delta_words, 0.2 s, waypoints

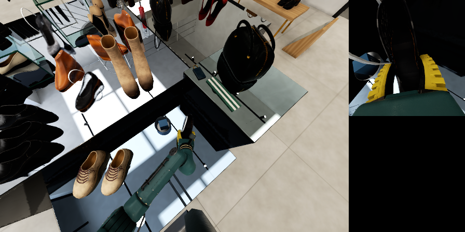R 71 701 163, 9 64 77, 99 0 -12, 61. Base. Camera 797, 0 93 36, 100 0 0

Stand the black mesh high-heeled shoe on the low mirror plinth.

R right 12 down 24 near 3 tipaway 0 close 9 B500500500
